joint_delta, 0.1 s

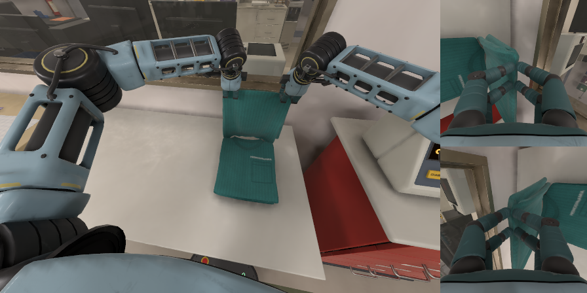R joints 104 23 -95 73 -106 67 49, 682 -90 363, 61 6 -79, -78 -9 -62, 0, tips 20 -11 129, 19 5 127, -19 7 128, -19 -9 128. L joints 109 26 -101 81 -107 71 65, 659 115 363, 61 6 -79, 78 8 62, 0, tips 19 11 128, 19 -5 127, -19 -8 128, -19 8 128. Torso joints 715. Base. Head 15 50. Camera 130 20 661, 62 17 -77, 26 -97 0

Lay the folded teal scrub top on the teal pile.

R500511498523495501513500t499527483i500464469m500463468r500538468 L500507498520494501515500t500474484i500535471m500537469r500462468 B500500500 E499500
